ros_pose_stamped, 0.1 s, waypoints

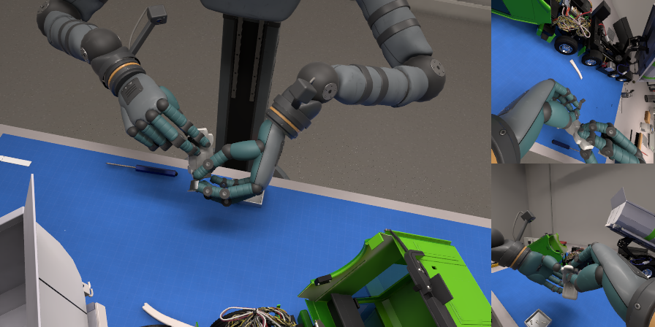R 508 0 158, 20 79 -57, 82 18 54, 0, tips 16 39 123, 24 53 126, 6 54 125, -10 43 56, -22 41 51. L 544 17 121, 25 -92 -29, -69 -38 61, 3, tips 16 -40 123, 22 -58 125, 3 -57 125, -13 -57 123, -27 -52 108. Camera 1037 115 747, -65 -5 -76, -18 98 9
right_pose: {position: {x: 0.5082, y: -0.0004, z: 0.1579}, orientation: {x: -0.462, y: -0.757, z: -0.441, w: 0.137}}
right_gripper: {position: 0.0000}
right_thumb: {thumb_x: 0.0162, thumb_y: 0.0388, thumb_z: 0.1233}
right_index: {index_x: 0.0244, index_y: 0.0527, index_z: 0.1264}
right_middle: {middle_x: 0.0055, middle_y: 0.0535, middle_z: 0.1246}
right_ring: {ring_x: -0.0102, ring_y: 0.0429, ring_z: 0.0562}
right_little: {little_x: -0.0219, little_y: 0.0415, little_z: 0.0510}
left_pose: {position: {x: 0.5439, y: 0.0166, z: 0.1213}, orientation: {x: 0.766, y: -0.242, z: 0.323, w: 0.500}}
left_gripper: {position: 0.0029}
left_thumb: {thumb_x: 0.0155, thumb_y: -0.0399, thumb_z: 0.1227}
left_index: {index_x: 0.0217, index_y: -0.0582, index_z: 0.1254}
left_middle: {middle_x: 0.0025, middle_y: -0.0574, middle_z: 0.1247}
left_ring: {ring_x: -0.0126, ring_y: -0.0566, ring_z: 0.1229}
left_little: {little_x: -0.0272, little_y: -0.0516, little_z: 0.1079}

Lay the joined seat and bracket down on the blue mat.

right_pose: {position: {x: 0.5084, y: -0.0012, z: 0.1578}, orientation: {x: -0.458, y: -0.759, z: -0.441, w: 0.136}}
right_thumb: {thumb_x: 0.0248, thumb_y: 0.0840, thumb_z: 0.0932}
right_index: {index_x: 0.0154, index_y: 0.0246, index_z: 0.1112}
right_middle: {middle_x: 0.0046, middle_y: 0.0299, middle_z: 0.1087}
right_ring: {ring_x: -0.0104, ring_y: 0.0432, ring_z: 0.0561}
right_little: {little_x: -0.0212, little_y: 0.0406, little_z: 0.0517}
left_pose: {position: {x: 0.5458, y: 0.0169, z: 0.1213}, orientation: {x: 0.767, y: -0.239, z: 0.319, w: 0.502}}
left_gripper: {position: 0.0158}
left_thumb: {thumb_x: 0.0156, thumb_y: -0.0320, thumb_z: 0.1238}
left_index: {index_x: 0.0217, index_y: -0.0639, index_z: 0.1247}
left_middle: {middle_x: 0.0026, middle_y: -0.0609, middle_z: 0.1246}
left_ring: {ring_x: -0.0126, ring_y: -0.0626, ring_z: 0.1219}
left_little: {little_x: -0.0282, little_y: -0.0615, little_z: 0.1089}
